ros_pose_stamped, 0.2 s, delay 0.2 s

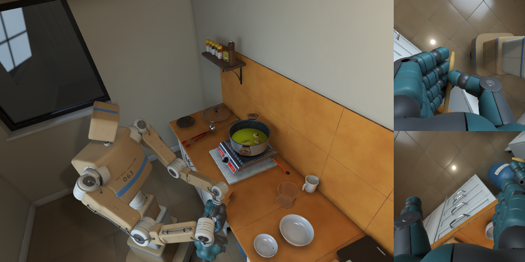R 662 -244 161, 0 0 -100, 0 100 0, 156, tips 0 -96 181, 43 93 184, 14 93 184, -14 93 184, -43 93 184. L 570 -15 10, -18 -31 -93, -98 5 17, 0, tips 0 -10 165, 43 -30 185, 14 -30 185, -14 -30 185, -43 -30 185. Camera 905 -618 1289, -37 69 -62, 92 36 -14
right_pose: {position: {x: 0.6619, y: -0.2437, z: 0.1611}, orientation: {x: 0.000, y: -1.000, z: 0.000, w: 0.001}}
right_gripper: {position: 0.1564}
right_thumb: {thumb_x: 0.0000, thumb_y: -0.0958, thumb_z: 0.1806}
right_index: {index_x: 0.0427, index_y: 0.0929, index_z: 0.1837}
right_middle: {middle_x: 0.0142, middle_y: 0.0929, middle_z: 0.1837}
right_ring: {ring_x: -0.0142, ring_y: 0.0929, ring_z: 0.1837}
right_little: {little_x: -0.0427, little_y: 0.0929, little_z: 0.1837}
left_pose: {position: {x: 0.5703, y: -0.0151, z: 0.0102}, orientation: {x: 0.689, y: -0.701, z: 0.050, w: 0.176}}
left_gripper: {position: 0.0000}
left_thumb: {thumb_x: 0.0000, thumb_y: -0.0102, thumb_z: 0.1651}
left_index: {index_x: 0.0427, index_y: -0.0302, index_z: 0.1852}
left_middle: {middle_x: 0.0142, middle_y: -0.0303, middle_z: 0.1852}
left_ring: {ring_x: -0.0142, ring_y: -0.0302, ring_z: 0.1852}
left_little: {little_x: -0.0427, little_y: -0.0301, little_z: 0.1851}

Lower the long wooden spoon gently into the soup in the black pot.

right_pose: {position: {x: 0.6618, y: -0.2437, z: 0.1611}, orientation: {x: 0.000, y: -1.000, z: 0.001, w: 0.001}}
left_pose: {position: {x: 0.5699, y: -0.0146, z: 0.0230}, orientation: {x: 0.689, y: -0.701, z: 0.051, w: 0.176}}
left_thumb: {thumb_x: 0.0000, thumb_y: -0.0199, thumb_z: 0.1582}
left_index: {index_x: 0.0427, index_y: -0.0198, index_z: 0.1821}
left_middle: {middle_x: 0.0142, middle_y: -0.0199, middle_z: 0.1822}
left_ring: {ring_x: -0.0142, ring_y: -0.0198, ring_z: 0.1822}
left_little: {little_x: -0.0427, little_y: -0.0197, little_z: 0.1821}
